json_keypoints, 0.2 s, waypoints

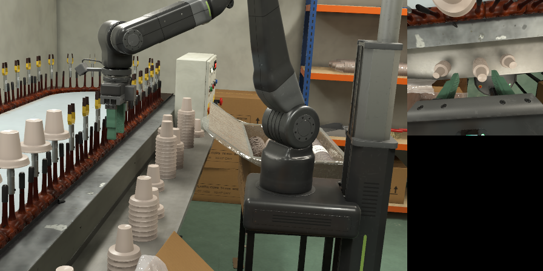R 487 221 159, 0 0 -100, 0 -100 0, 66. Base. Camera 156 1491 454, 9 -97 -22, -99 -10 5
{"arm": {"points": [486.9, 220.8, 278.9, 487.2, 263.7, 158.8, 487.1, 177.6, 159.0]}, "base": [0.0, 0.0, 0.000]}

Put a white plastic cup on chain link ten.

{"arm": {"points": [451.0, 210.5, 243.3, 451.0, 253.5, 123.3, 450.9, 167.4, 123.3]}}
